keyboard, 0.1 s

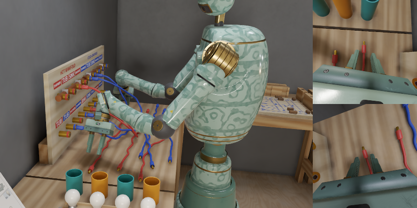R -155 588 1740, 3 86 51, 99 4 -12, 32. L -215 585 1107, -15 86 -49, -96 0 28, 35. Base. Camera 1460, 2 32 95, 100 -6 0

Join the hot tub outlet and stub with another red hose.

L> d1 s1
